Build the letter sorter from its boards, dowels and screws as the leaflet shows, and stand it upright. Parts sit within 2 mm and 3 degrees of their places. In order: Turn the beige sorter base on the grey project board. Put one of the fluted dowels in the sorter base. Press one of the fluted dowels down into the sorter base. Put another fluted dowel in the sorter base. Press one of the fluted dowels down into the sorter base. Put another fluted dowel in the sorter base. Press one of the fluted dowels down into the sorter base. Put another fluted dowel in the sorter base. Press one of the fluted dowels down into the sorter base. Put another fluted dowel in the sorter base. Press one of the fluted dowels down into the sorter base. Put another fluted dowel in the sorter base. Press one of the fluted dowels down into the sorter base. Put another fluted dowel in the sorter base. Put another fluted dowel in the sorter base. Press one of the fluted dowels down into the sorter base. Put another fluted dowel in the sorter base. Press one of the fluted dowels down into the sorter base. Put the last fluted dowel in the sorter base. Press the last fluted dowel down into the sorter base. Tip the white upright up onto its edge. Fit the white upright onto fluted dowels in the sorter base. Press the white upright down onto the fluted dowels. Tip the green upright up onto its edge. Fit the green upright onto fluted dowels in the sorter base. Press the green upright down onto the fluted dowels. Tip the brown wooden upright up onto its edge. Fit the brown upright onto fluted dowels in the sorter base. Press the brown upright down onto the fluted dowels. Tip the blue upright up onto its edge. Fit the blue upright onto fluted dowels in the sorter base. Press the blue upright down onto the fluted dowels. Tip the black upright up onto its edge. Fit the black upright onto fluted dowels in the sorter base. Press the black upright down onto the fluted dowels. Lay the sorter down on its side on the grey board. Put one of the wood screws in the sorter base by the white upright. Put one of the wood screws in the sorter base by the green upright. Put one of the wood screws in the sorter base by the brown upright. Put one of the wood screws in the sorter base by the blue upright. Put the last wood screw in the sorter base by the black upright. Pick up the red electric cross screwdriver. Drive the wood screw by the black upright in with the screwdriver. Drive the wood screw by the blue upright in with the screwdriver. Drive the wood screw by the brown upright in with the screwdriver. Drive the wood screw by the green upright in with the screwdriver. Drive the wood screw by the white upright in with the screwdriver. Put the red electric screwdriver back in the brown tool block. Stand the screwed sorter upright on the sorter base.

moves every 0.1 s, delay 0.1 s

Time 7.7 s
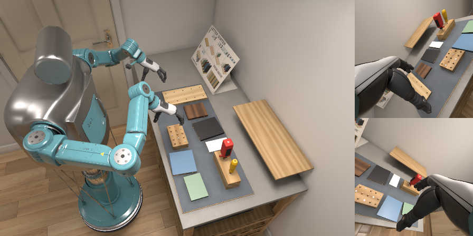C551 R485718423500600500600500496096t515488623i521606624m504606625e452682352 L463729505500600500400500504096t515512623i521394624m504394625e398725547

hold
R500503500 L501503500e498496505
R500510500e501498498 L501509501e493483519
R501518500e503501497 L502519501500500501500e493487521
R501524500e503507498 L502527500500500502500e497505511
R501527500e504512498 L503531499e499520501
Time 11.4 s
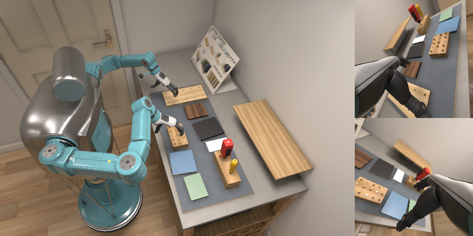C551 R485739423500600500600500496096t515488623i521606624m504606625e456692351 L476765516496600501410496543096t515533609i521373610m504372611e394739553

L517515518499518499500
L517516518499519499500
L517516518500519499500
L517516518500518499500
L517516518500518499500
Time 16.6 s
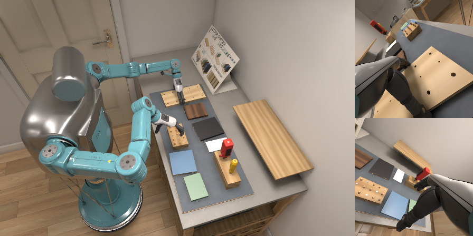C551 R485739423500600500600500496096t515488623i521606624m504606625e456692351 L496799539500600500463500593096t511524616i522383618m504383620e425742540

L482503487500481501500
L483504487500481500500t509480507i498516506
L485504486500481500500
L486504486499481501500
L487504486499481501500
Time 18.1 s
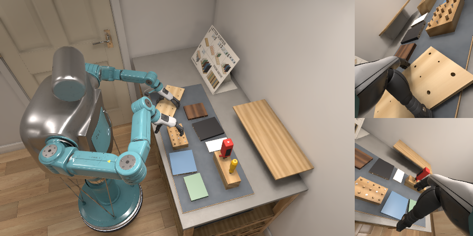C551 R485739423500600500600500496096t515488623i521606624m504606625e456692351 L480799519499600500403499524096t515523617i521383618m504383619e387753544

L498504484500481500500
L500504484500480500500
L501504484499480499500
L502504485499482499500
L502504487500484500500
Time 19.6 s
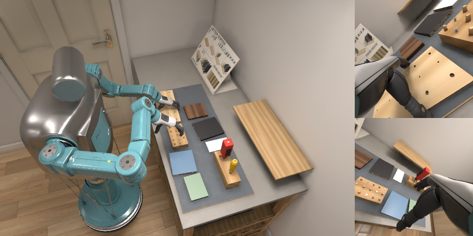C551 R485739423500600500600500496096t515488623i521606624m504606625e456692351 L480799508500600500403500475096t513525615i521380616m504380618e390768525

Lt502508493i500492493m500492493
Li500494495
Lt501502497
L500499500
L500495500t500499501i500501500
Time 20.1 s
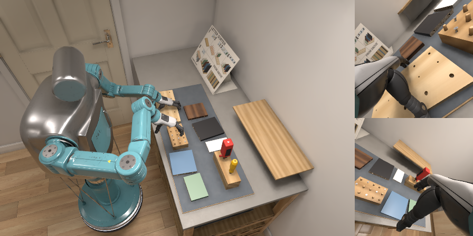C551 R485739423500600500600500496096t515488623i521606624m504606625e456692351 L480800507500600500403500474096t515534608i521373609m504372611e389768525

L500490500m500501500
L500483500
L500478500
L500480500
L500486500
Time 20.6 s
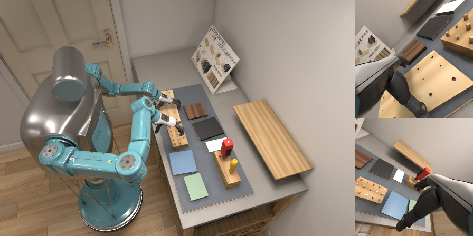C551 R485739423500600500600500496096t515488623i521606624m504606625e456692351 L480793507500600500403500474096t515533609i521374609m504373611e391767526

L500493500
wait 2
L500500500
Lt500498502i501502503m501501501
Lt500493507i502509508m501506505
Lt501486511i502515512m502513511
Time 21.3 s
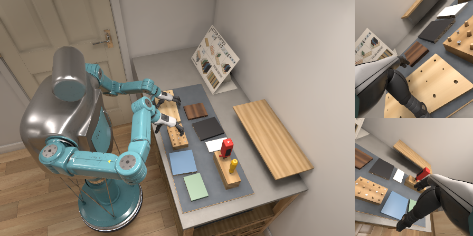C551 R485739423500600500600500496096t515488623i521606624m504606625e456692351 L480789507500600500403500474096t515533609i521374610m504373611e393767527

Lt501483511i502515510m502517512
Lt500486507i501513507m501515509
hold
hold
hold
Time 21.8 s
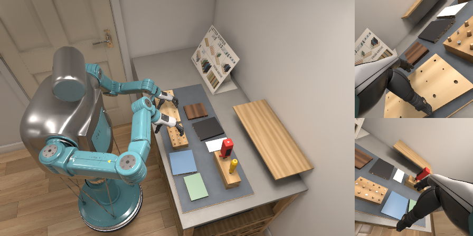C551 R485739423500600500600500496096t515488623i521606624m504606625e456692351 L480789507500600500403500474096t516513623i524393624m506393625e393767527

hold
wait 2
L501499498500501500500t500492501i500506501m500503500
L501498496500503500500t500487501i500511501m500508500
L501497493500505500500t500484501i500514501m500512500
L501497490500507500500t500486500i500512500m500512500
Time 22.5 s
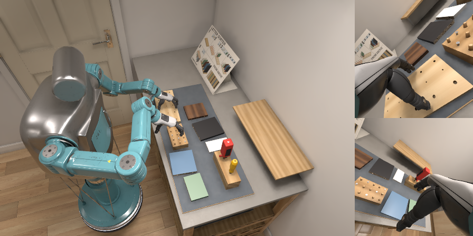C551 R485739423500600500600500496096t515488623i521606624m504606625e456692351 L480789507500600500403500476090t515505624i524401625m506398625e393767527

L501496488500509500500t500487500i500512500m500512500
L501495487500509500500t500487500i500511500m500512500
L501495487499509500500t500487500i500512500m500512500
L501496487499509501500t500489500i500512500m501512500
L501496487500510501500t500491500i500512500m501512500
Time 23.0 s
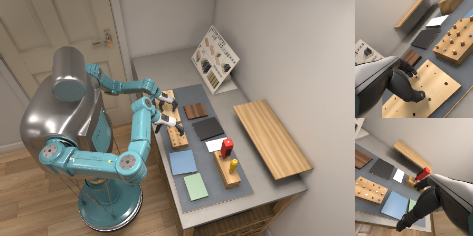C551 R485739423500600500600500496096t515488623i521606624m504606625e456692351 L481787500500600500400500491049t515483624i524421626m506418625e396766528

L501495487500510500500t500492500i500512500m500512500
L501495487500509500500t500491500i500506500m500512500
L502495487500509500500t500498500i500506500m500505500
L502495488500509500500t500497500m500505500
L501496488500509500500i500502499m500502499
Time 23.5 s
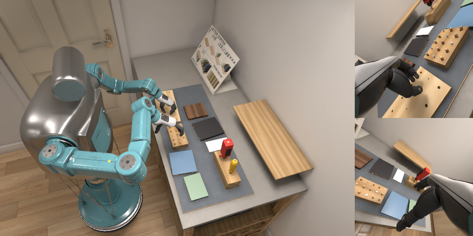C551 R485739423500600500600500496096t515488623i521606624m504606625e456692351 L481784493500600500400500508021t515471624i524436626m507435625e400765528

L501495487500510500500t501490497i499505498m500506498
L501495487499510500500t500499500i500501500m500501500
L502496487499509500500t500493498i500504499m500503499
L502496487500509500500t499503501i501498501m500499501
L501495487500509500500t500496499i500501499m500502499
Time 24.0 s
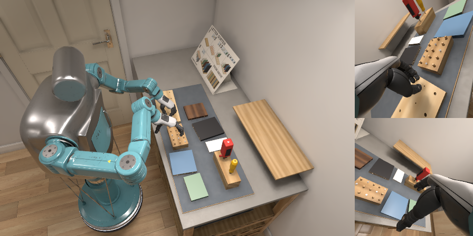C551 R485739423500600500600500496096t515488623i521606624m504606625e456692351 L482782487500600500403500526011t516466623i523440625m507439624e404764529

L501495487500509500500t500504501i500497501m500498501
L501495487500510500500t500503501
L501495487500510500500
L501495487500509500500
L502496487499509500500
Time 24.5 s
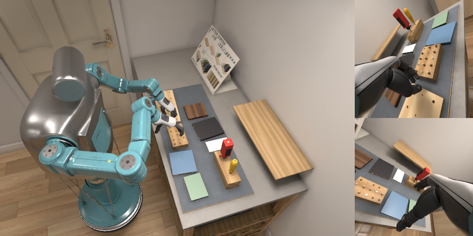C551 R485739423500600500600500496096t515488623i521606624m504606625e456692351 L483779480500600500409500542015t515468624i524438625m507438625e409763528

L502496487499509500500
L501495487500509500500
L501495487500510500500
L501497488500509501500
L501500490500507500500
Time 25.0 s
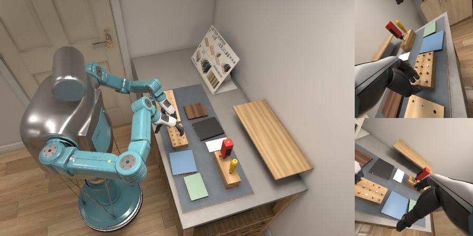C551 R485739423500600500600500496096t515488623i521606624m504606625e456692351 L483777473500600500418500557015t515468624i524438625m507438625e414761526

L501504492500505500500
L501509496500503500500
L500512498500502500500
L500511499
L500507500
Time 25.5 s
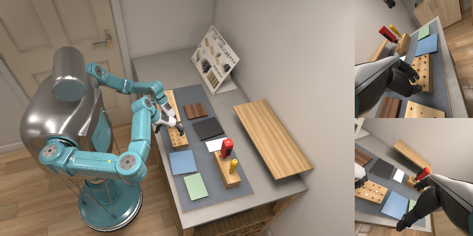C551 R485739423500600500600500496096t515488623i521606624m504606625e456692351 L484780469499600501423499564015t515468624i524438625m507438625e415762525

L500504500
hold
hold
hold
L500504501
L500508501
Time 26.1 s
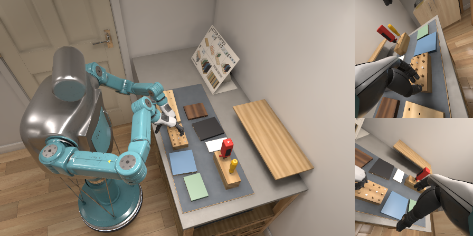C551 R485739423500600500600500496096t515488623i521606624m504606625e456692351 L484782469500600500423499564015t515468624i524438625m507438625e414762525

L500512501499500500500
L500512501
L500510500
L500507500
hold
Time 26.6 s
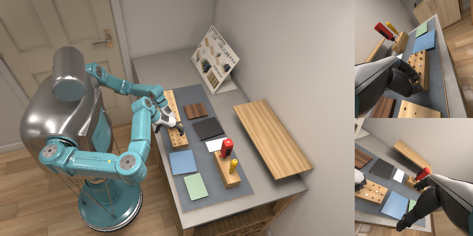C551 R485739423500600500600500496096t515488623i521606624m504606625e456692351 L484787470500600499423500564015t515468624i524438625m507438625e412763525

L500501500
Lt500497500i500503500m500503500
Lt500495500i500505500m500505500
Li500505500m500505500
Lt500496500i500506500m500505500
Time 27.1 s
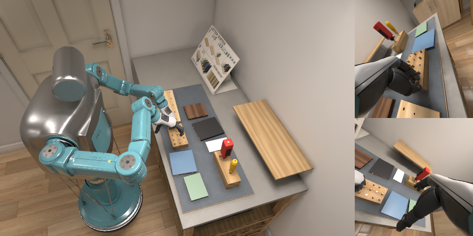C551 R485739423500600500600500496096t515488623i521606624m504606625e456692351 L484788470500600499423500564008t515465624i524442626m507441625e411764525

Lt500496500i500506500m500505500
Lt500496500i500506500m500505500
Lt500499500i500502499m500502500
Lt500498499i499502499m500500499
Lt500499499i499501499
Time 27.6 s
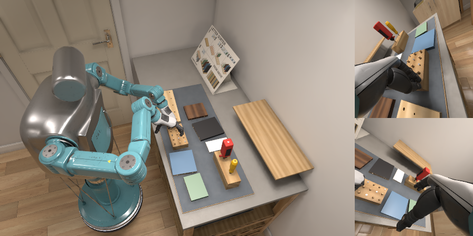C551 R485739423500600500600500496096t515488623i521606624m504606625e456692351 L484788469500600499423500564000t515462625i524448626m507446626e411763525

Lt500498499i500499499
Li501498500m500501500
hold
hold
hold
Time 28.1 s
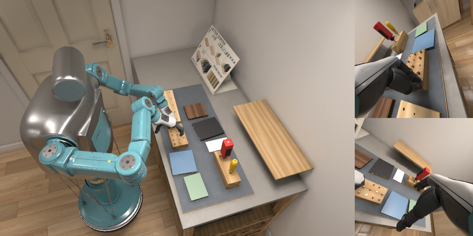C551 R485739423500600500600500496096t515488623i521606624m504606625e456692351 L484788469500600499423500564000t515462624i524450626m507446625e411764525

L500498500
L500495500
L500490500
L500487501
L499483505
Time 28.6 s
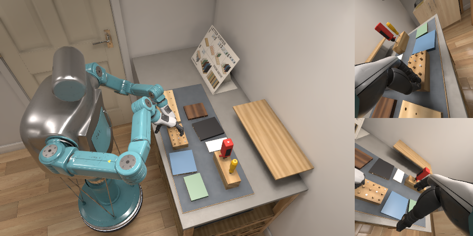C551 R485739423500600500600500496096t515488623i521606624m504606625e456692351 L484785469500600499423500564000t515462624i524450625m507446625e412763525

L497482511
L493486524
L489492537
L486498547
L485500550
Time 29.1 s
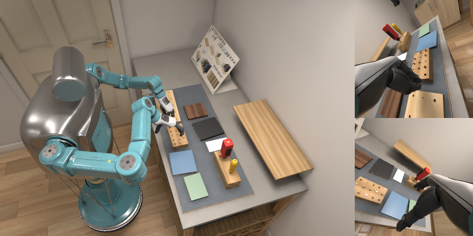C551 R485739423500600500600500496096t515488623i521606624m504606625e456692351 L480778482500600499423500564000t515462624i524450625m507446625e409759533

L485501551e465483526
L485502552e466484521
L485502552e467485517
L485502552e470486513
L485502552e473489509
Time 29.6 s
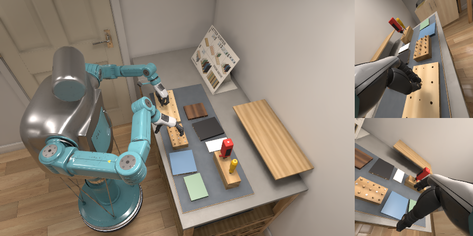C551 R485739423500600500600500496096t515488623i521606624m504606625e456692351 L472779509500600499423501564000t515462624i524450625m507446625e391750546

L485502552
L485502551
L485502550
L486506545
L489510538
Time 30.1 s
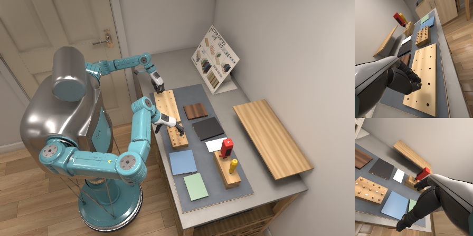C551 R485739423500600500600500496096t515488623i521606624m504606625e456692351 L464780536500600499423501564000t515462624i524450625m507446625e379746549

L493515524
L497517512
L499514504
L500509501
hold
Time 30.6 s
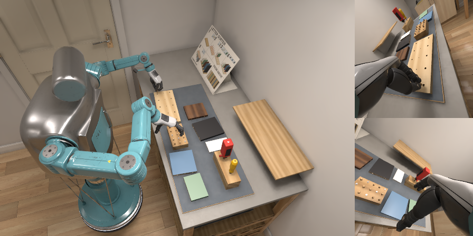C551 R485739423500600500600500496096t515488623i521606624m504606625e456692351 L462787545500600499423500564000t515462624i524450625m507446625e377746548

hold
hold
L500501499
L499502499
L499503499
L499503500
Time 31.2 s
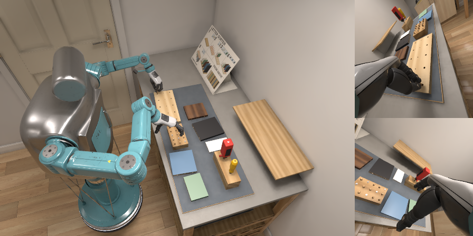C551 R485739423500600500600500496096t515488623i521606624m504606625e456692351 L462788545500600500423500564000t515462624i524450625m507446625e377747548

L500504500
L500505500
L500504500
L500503500
Lt501498500i500497500
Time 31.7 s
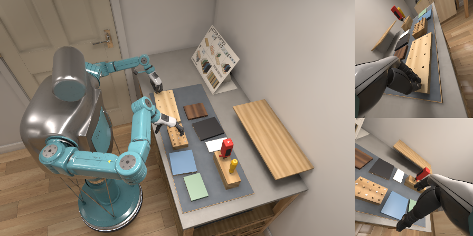C551 R485739423500600500600500496096t515488623i521606624m504606625e456692351 L462790545500600500423500564000t515462624i524450625m507446625e377747547

Lt501499500
Li500499501m500501500
Lt499501500m500499500
Lt499502500i500498501
Lt499503500i500497501m500498500
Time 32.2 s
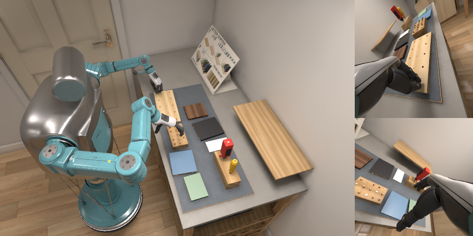C551 R485739423500600500600500496096t515488623i521606624m504606625e456692351 L461790545500600500423500564000t515462624i523450626m507445626e377747547

Lt500503500m500497500
Lt500506500i501491501m500494500
Li501487500
Lt500502500i500489497
Li500495498
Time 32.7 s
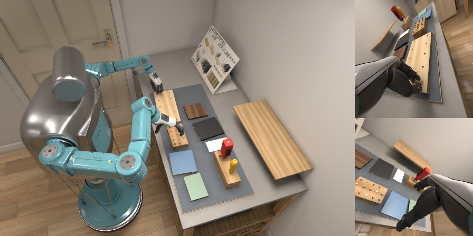C551 R485739423500600500600500496096t515488623i521606624m504606625e456692351 L462790545500600500423500564014t515468624i524440627m507439626e377747547

Li500500499
hold
L500498500
L500492500
L500486500
L503488498
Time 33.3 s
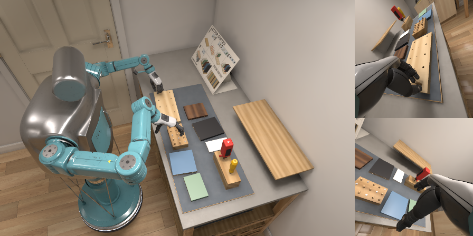C551 R485739423500600500600500496096t515488623i521606624m504606625e456692351 L462789545500600500423500564015t515468624i524438625m507438626e377747548

L505495495
L507501493
L508504494
L505508496
L501510499
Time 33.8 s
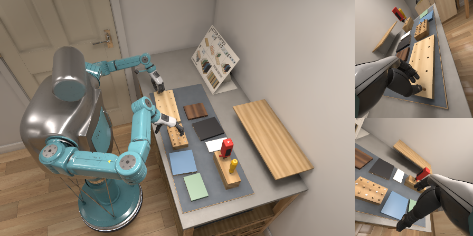C551 R485739423500600500600500496096t515488623i521606624m504606625e456692351 L464787543500600500423500564015t515468624i524438625m507438626e379746548

L499512500
L499513500
L499513500
L499513500
Lt501501501
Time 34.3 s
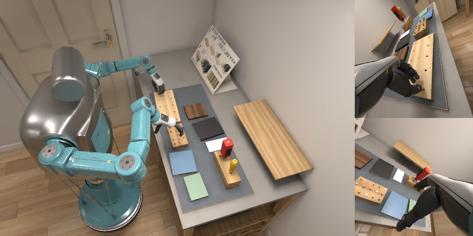C551 R485739423500600500600500496096t515488623i521606624m504606625e456692351 L464789542500600500423500564015t515467624i524438625m507438626e379747548

L500509500
L500502500
L500494499
L500486499
L500481499
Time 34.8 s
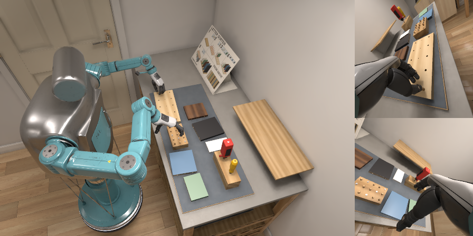C551 R485739423500600500600500496096t515488623i521606624m504606625e456692351 L465789542499600500423499564015t515468625i524438625m507438626e379747548

L500487500
hold
hold
hold
hold
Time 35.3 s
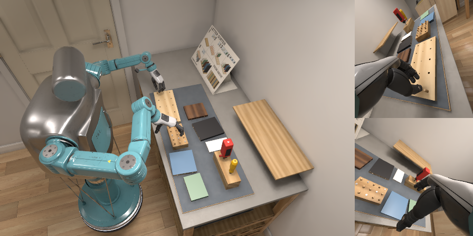C551 R485739423500600500600500496096t515488623i521606624m504606625e456692351 L465784542500600500423500564016t516468625i524438625m507438626e379745549

L504499492
L508499483
L514498472
R500500500 L518498462
L521498456
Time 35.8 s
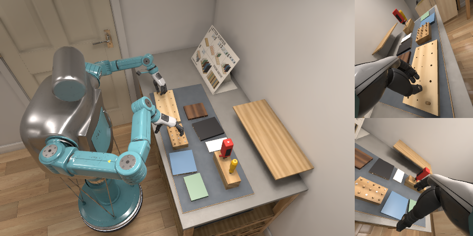C551 R485739423500600500600500496096t515488623i521606624m504606625e456692351 L469783533500600500423500564016t516468625i524438625m507438626e382746549

L522498454
L523497454
L523497454e531512488
L523497454e532515483
L523498453e533515479
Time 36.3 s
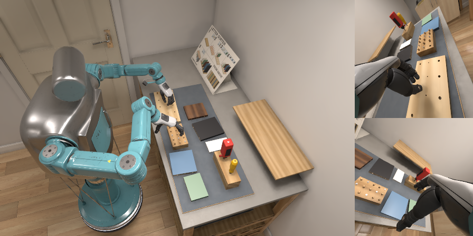C551 R485739424500600500600500496096t515488623i521606624m504606625e456692351 L481782509499600500423500564015t516468625i524438625m507438626e396749547

L522498453e534514477
L522497454500500499500e534513474
L523497454
L522497455
L519500461
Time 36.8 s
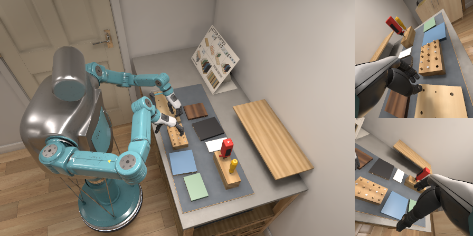C551 R485739423500600500600500496096t515488623i521606624m504606625e456692351 L493780485500600500423500564015t516468625i524438625m507438626e414756534

L514502469
L509504481
L504504492
hold
hold
